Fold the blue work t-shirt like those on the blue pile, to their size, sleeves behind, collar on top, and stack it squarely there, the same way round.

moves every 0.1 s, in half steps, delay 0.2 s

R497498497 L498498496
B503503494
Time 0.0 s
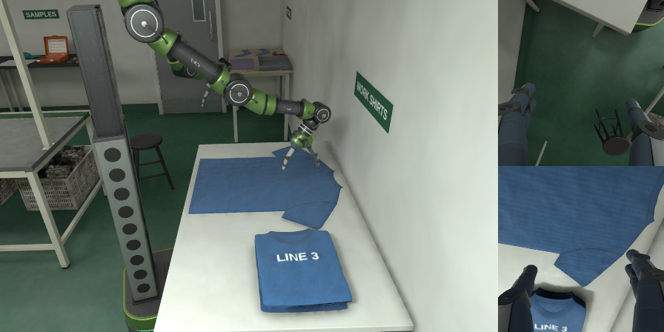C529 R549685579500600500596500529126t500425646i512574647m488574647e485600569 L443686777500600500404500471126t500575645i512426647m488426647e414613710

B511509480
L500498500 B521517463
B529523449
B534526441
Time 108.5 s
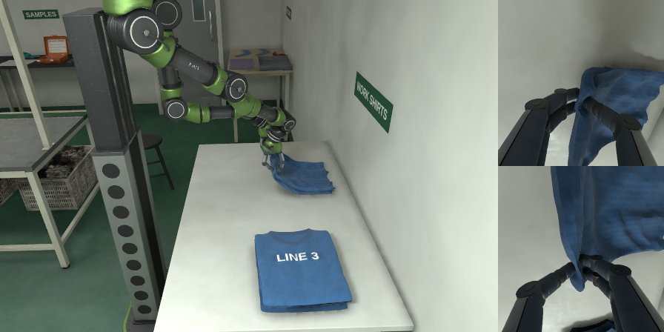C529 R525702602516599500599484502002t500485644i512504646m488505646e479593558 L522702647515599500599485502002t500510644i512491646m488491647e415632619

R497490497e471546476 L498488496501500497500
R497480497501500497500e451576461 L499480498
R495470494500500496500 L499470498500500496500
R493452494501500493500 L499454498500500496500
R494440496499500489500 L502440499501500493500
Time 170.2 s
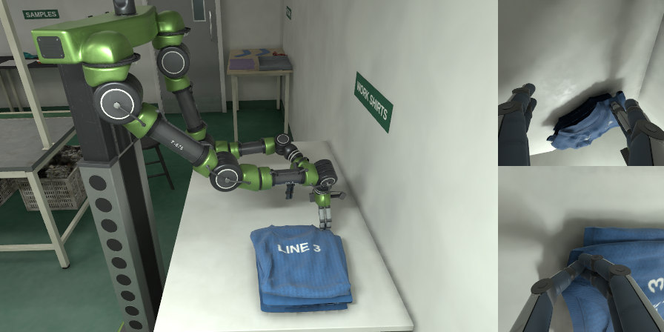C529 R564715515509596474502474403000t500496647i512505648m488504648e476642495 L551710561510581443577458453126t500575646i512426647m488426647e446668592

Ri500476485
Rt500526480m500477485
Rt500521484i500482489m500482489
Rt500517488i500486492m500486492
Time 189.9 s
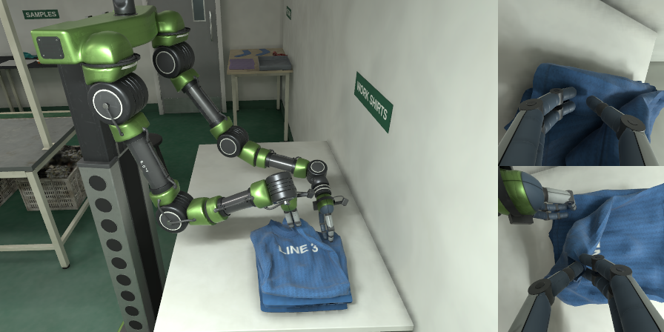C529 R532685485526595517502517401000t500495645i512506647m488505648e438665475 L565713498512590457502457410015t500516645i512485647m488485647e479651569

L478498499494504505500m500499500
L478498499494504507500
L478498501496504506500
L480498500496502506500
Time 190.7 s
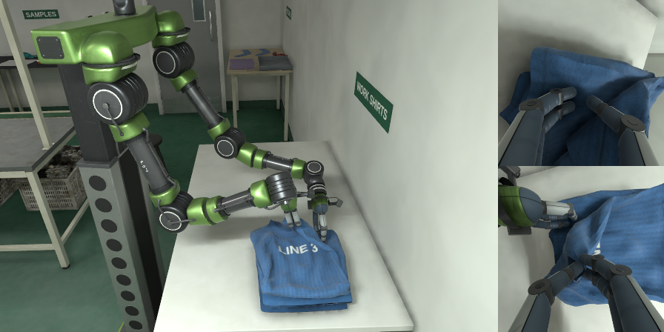C529 R532685485526595517502517401000t500495645i512506647m488505648e438665475 L558714498505588452502452412015t500516645i512485647m488484646e476654571

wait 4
L496498502499504507500
L496500502499510516500
L492498502497512521500
L485498500497512521500
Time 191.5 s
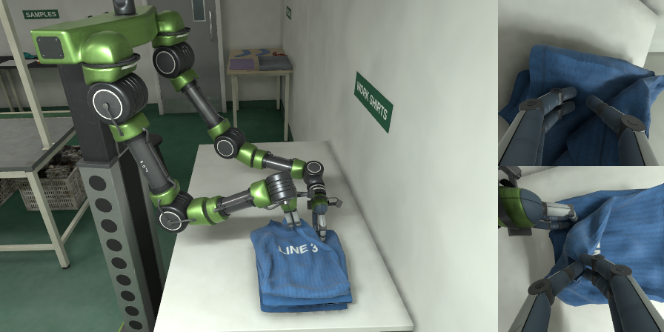C529 R532685485526595517502517401000t500495645i512506647m488505648e438665475 L558714497504588452502452412015t500516645i512485647m488484646e477653571

L478496501499508516500
L473496499499506512500
L473496499
L471496498497502503500
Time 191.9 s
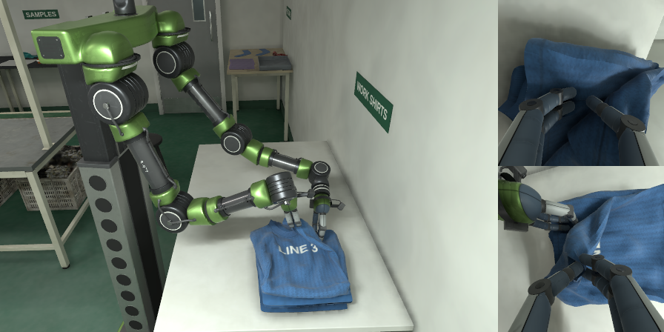C529 R532685485526595517502517401000t500495645i512506647m488505648e438665475 L556714497490586451502451413015t500516645i512485647m488484646e483649569

L472498497
L471498498497500499500
L472496497497500499500
L475498498
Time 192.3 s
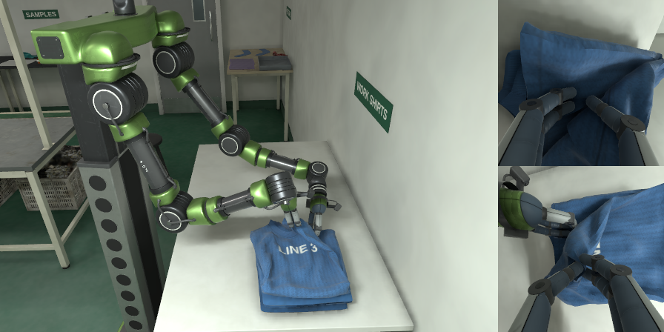C529 R532685485526595517502517401000t500495645i512506647m488505648e438665475 L552713497487586450502450414015t500516645i512485647m488484646e480651570

L482498499
L489498501498500501500
hold
hold
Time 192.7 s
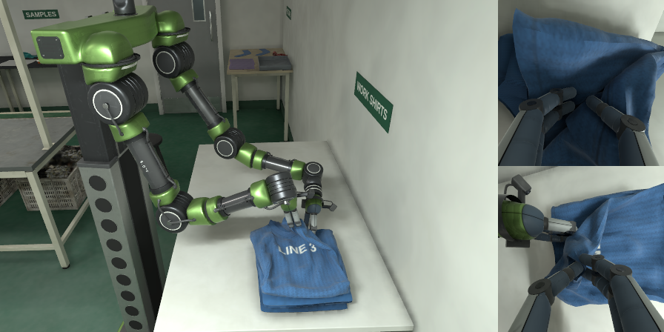C529 R532685485526595517502517401000t500495645i512506647m488505648e438665475 L548713496487585449502449414015t500516645i512485647m488484647e476654571

hold
hold
hold
Li500499500
hold
hold
hold
hold
hold
Li500499501
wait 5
Li500501500
hold
hold
hold
Li500499499
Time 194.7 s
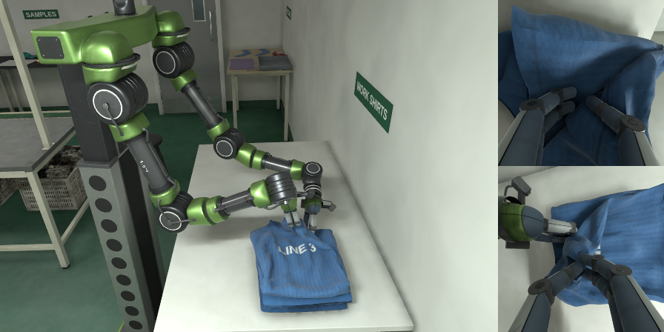C529 R532685485526595517502517401000t500495645i512506647m488505648e438665475 L547713496487585449502448414015t500516645i512485646m488484647e476654571

hold
hold
hold
Li500500501
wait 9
Li500499500
L498496501
L499490503
L500482504
L502472508
L505466515499498498500
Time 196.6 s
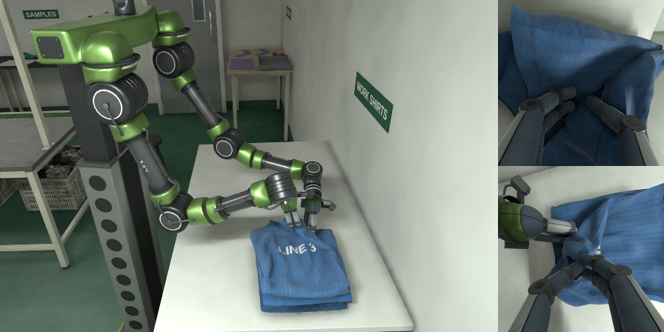C529 R532685485526595517502517401000t500495645i512506647m488505648e438665475 L547712497487585449502448414015t500516645i512484647m488484647e476654571

L512462530501492497500
L520460548502486495500
L529458568503484492500i500501500
L532462584503482492500
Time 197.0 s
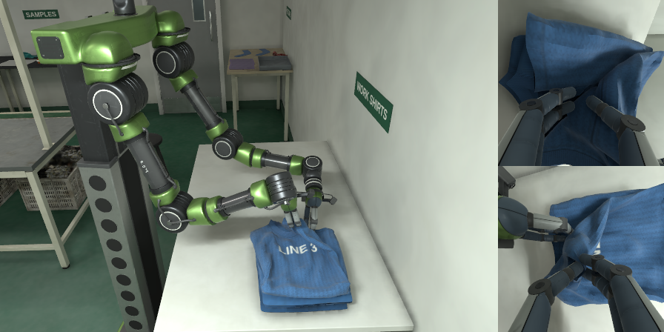C529 R532685485526595517502517401000t500495645i512506647m488505648e438665475 L549707500489585449503449414015t500516645i512484647m488484647e474656573

L533466597503482492500
L529474601504480494500
L525478603502478495500
L521484603503476497500
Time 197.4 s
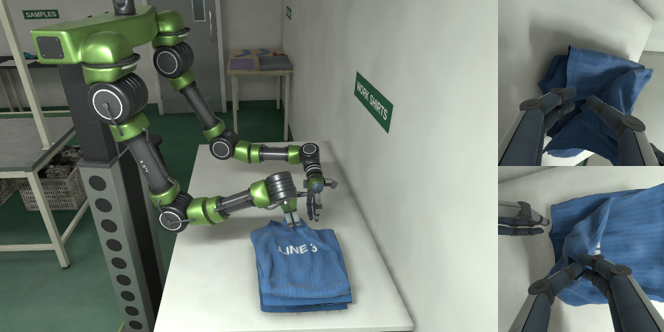C529 R532685485526595517502517401000t500495645i512506647m488505648e438665475 L555701514499586449510450414015t500516645i512485647m488484647e470659578

L518484606503476497500
L514488606504476498500
L511490605502476499500
L507494596502478499500
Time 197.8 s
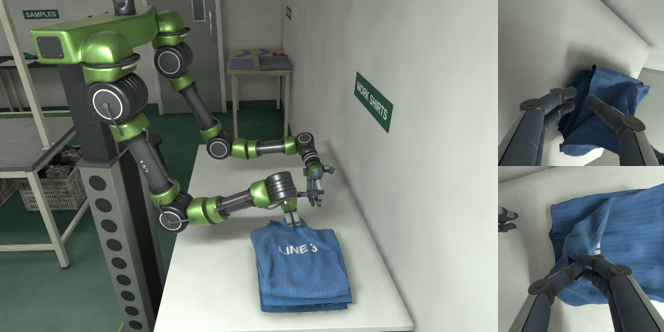C529 R532685485526595517502517401000t500495645i512506647m488505648e439665475 L559698532508587451521451416015t500516645i512485647m488484647e466661584

L503496578501482497500
L502498556502488499500
L501498530
L500498513
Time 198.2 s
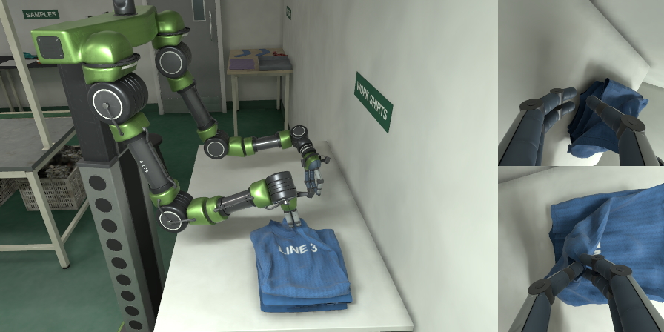C529 R532685485526595517502517401000t500495645i512506647m488505648e439665475 L561697548514587453531451418015t500516645i512485647m488484647e461663589

hold
hold
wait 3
L497498499
hold
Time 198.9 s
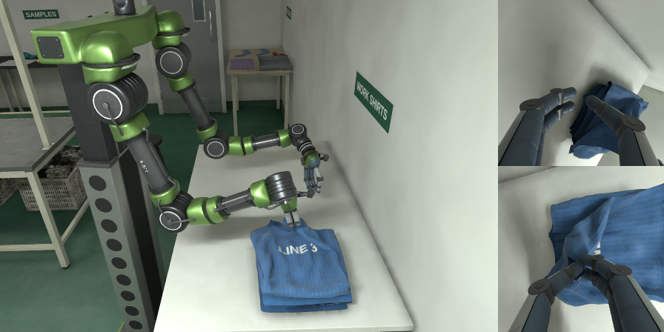C529 R532685485526595517502517401000t500495645i512506647m488505648e439665475 L561697550515587454532452419015t500516645i512485647m488484647e461664590

hold
L497498499
hold
L497498493
L496500478500504500500
L493500457500508500500
L491500432498512501500
L488502411499516503500
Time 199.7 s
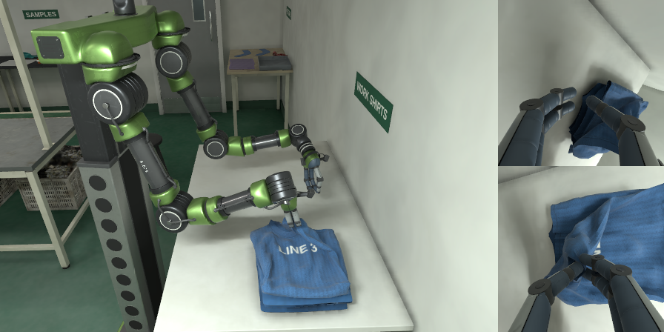C529 R532685485526595517502517401000t500495645i512506647m488505648e439665475 L561697549514587454532452419015t500516645i512485647m488484647e461664590

L486504403497518503500
L487508405497518503500
L487510409497518503500
L490512412497518503500
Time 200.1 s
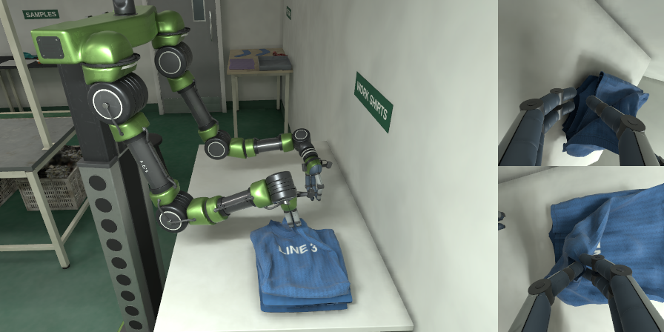C529 R532685485526595517502517401000t500495645i512506647m488505648e439665475 L559698536509587452526451416015t500516645i512485647m488484647e463662586

L491516418500520504500
L493518422500520504500
L494520426497520503500
L495520427497518503500
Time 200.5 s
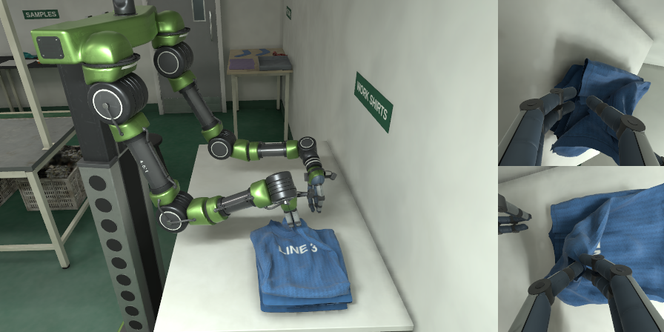C529 R532685485526595517502517401000t500495645i512506647m488505648e439665475 L558700520502587451517451415015t500516645i512485647m488484647e469660581

L497522431497518503500
L498526437499518503500
L499536445499514503500
L499542454499512503500
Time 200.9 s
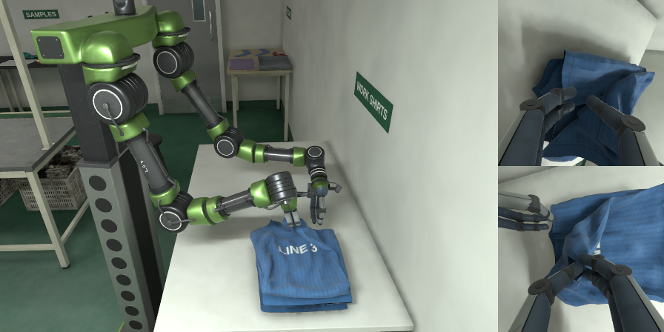C529 R532685485526595517502517401000t500495645i512506647m488505648e438665475 L557704507494586450509451413015t500516645i512485647m488484647e476655575

L498540468499508503500
L496532478498506501500
L490518487
L482508495
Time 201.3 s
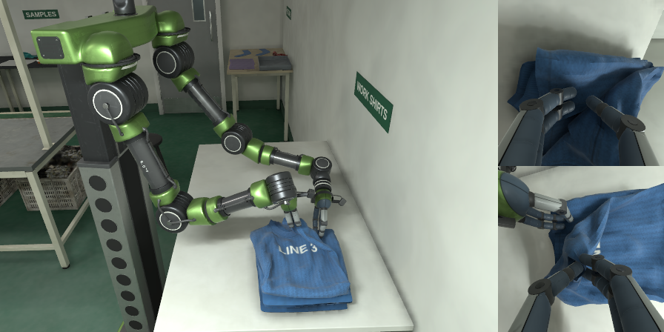C529 R532685485526595517502517401000t500495645i512506647m488505648e438665475 L557711499488586450503450413015t500516645i512485647m488484647e484648570

L478500499
L473498499
L472498497
L472496497
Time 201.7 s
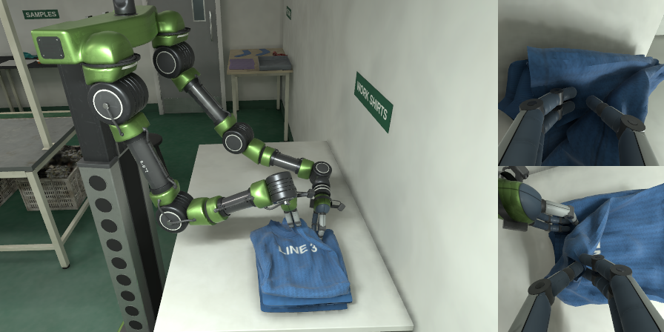C529 R532685485526595517502517401000t500495645i512506647m488505648e438665475 L555713497487586450502450414015t500516645i512485647m488484647e484648569

L472498497
L477496497
L484498499
hold
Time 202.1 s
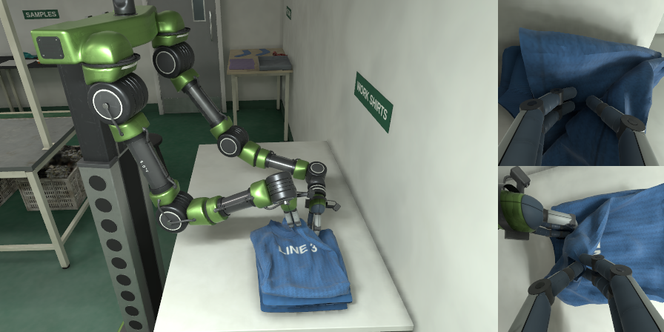C529 R532685485526595517502517401000t500495645i512506647m488505648e438665475 L551713497488586450502450414015t500516645i512485647m488484647e479652570

hold
hold
hold
hold
hold
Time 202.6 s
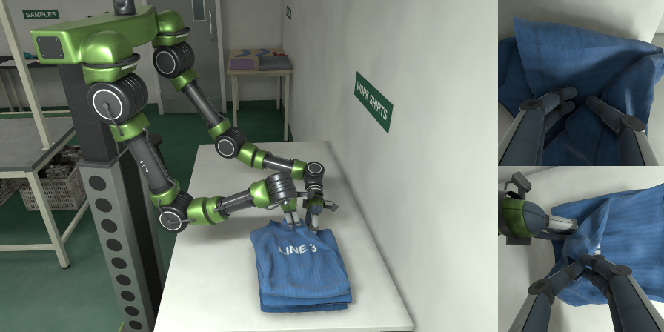C529 R532685485526595517502517401000t500495645i512506647m488505648e438665475 L549713496487586450502450414015t500516645i512485647m488484647e477653570

hold
L497498503
hold
hold
L498498501
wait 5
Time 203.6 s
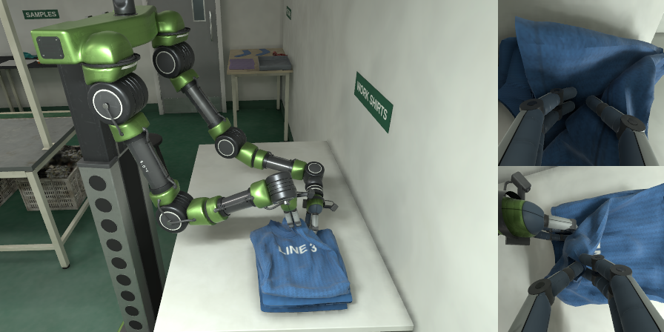C529 R532685485526595517502517401000t500495645i512506647m488505648e438665475 L549713496487586450502450414015t500516645i512485647m488484647e477653570

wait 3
L498492501
L499484503
L501474506
L502468514
L506466528502492499500
L512466545501486497500
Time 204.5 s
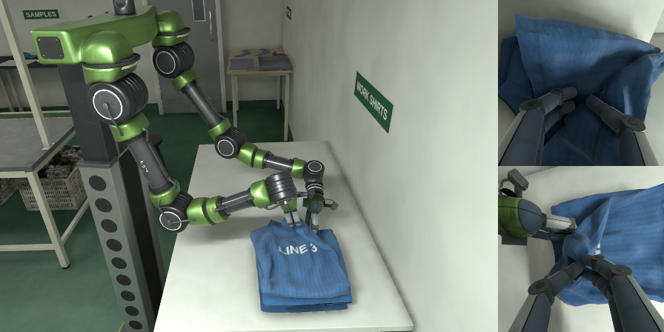C529 R532685485526595517502517401000t500495645i512506647m488505648e438665475 L549711497487586450502450414015t500516645i512485647m488484647e477653571

L517466567501478497500
L521468589501476497500
L519476604501476497500
L518482611501476497500
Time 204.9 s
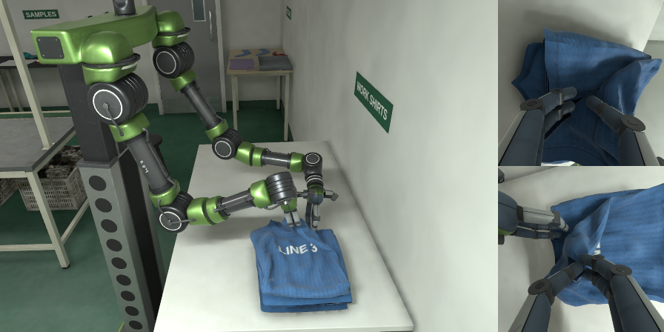C529 R532685485526595517502517402000t500495645i512506647m488505648e438665475 L551705503492586450507450414015t500516645i512485647m488484647e473657574

L514490608500474500500
L511494605499470503500
L506498605496470506500
L505500606497470508500
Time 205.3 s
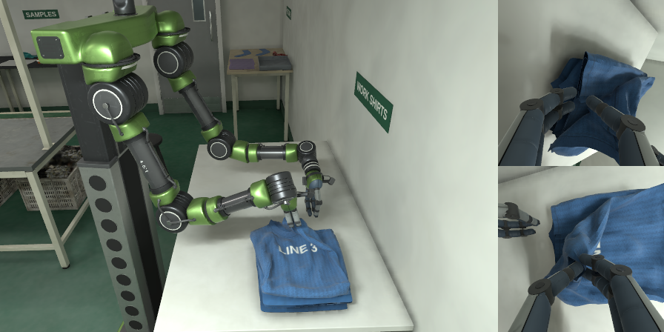C529 R532685485526595517502517401000t500495645i512506647m488505648e439665475 L555702521500586449519450415015t500516645i512485647m488484647e467661582

L503500607495470509500
L501502607495470509500
L501504603497472508500
L500504595497474508500
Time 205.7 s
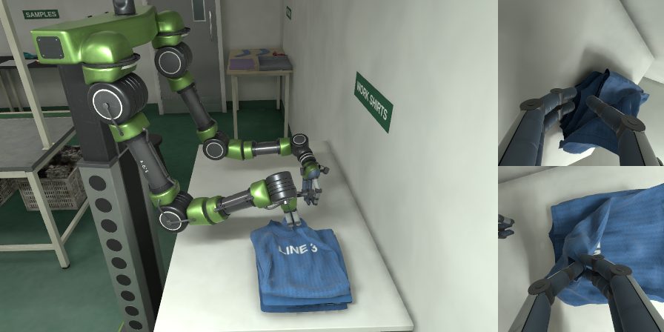C529 R532685485526595517502517401000t500495645i512506647m488505648e439665475 L557702539506585448536450421015t500516645i512485647m488484647e460664588

L498504578498478505500
L496504559498484505500
L499500536499490503500
hold
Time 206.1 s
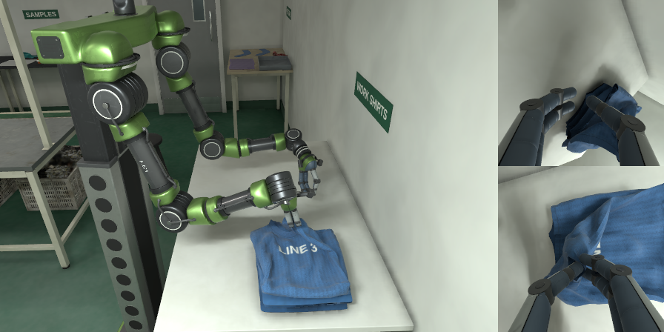C529 R532685485526595517502517401000t500495645i512506647m488505648e439665475 L557703556510584447550450430015t500516645i512485647m488484647e456665592

hold
hold
hold
hold
hold
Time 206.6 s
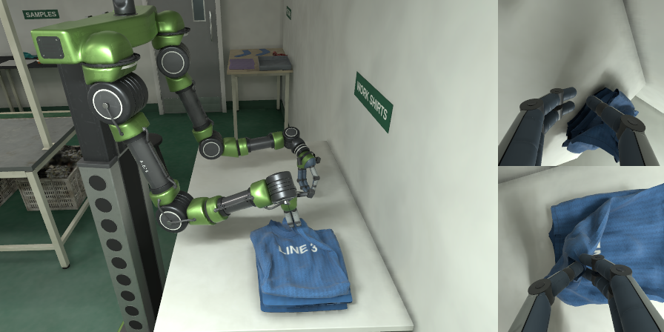C529 R532685485526595517502517401000t500495645i512506647m488505648e439665475 L557703560511584447554450432015t500516645i512485647m488484647e455666593

L497500499
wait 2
R505496506 L497498499
R513492514
R522488523497500499500
R529486531496500500500
R534490535491500500500
